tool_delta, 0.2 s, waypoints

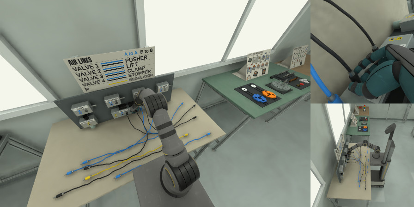R -162 678 564, 8 91 41, -89 25 -39, 15, tips 13 24 104, 19 54 106, 1 49 104. Base. Camera 760, 0 72 69, 100 0 0

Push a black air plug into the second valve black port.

R498500500500500500511t499497500i500504500m504513501 B500500500
